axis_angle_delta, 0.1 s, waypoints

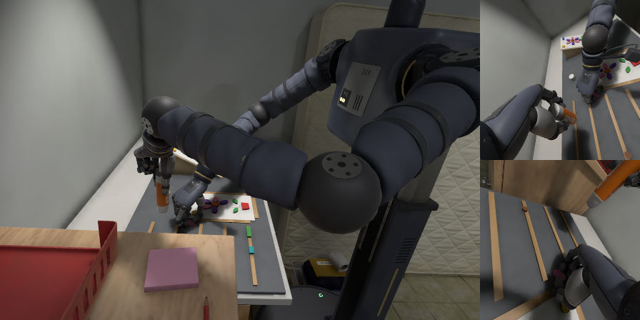R 510 -56 9, 0 1 -100, 78 62 0, 6, tips 17 31 107, 18 60 108, 6 43 69, -9 41 62, -21 40 56. L 574 48 198, 0 0 -100, -29 96 0, 22, tips 16 -31 124, 24 -68 126, 7 -67 125, -10 -43 56, -22 -42 51. Base. Camera 509 637 531, -17 -90 -40, -98 15 9

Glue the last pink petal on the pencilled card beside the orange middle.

right position: 0.0 0.0 0.9; rotation: 0.11 -0.31 0.94 0.7; gripper: 0.3; thumb: 0.0 0.1 -0.1; index: 0.0 -0.3 -0.1; middle: 0.0 0.1 -0.1; ring: 0.0 0.0 0.0; little: 0.0 0.0 0.0
left position: 0.0 0.0 0.1; rotation: -0.32 0.85 0.41 0.8; gripper: 0.6; thumb: 0.3 -2.6 -1.0; index: -0.3 1.4 -0.4; middle: -0.1 1.2 -0.4; ring: 0.0 0.0 0.0; little: 0.0 0.0 0.0
base: 0.0 0.0 0.0
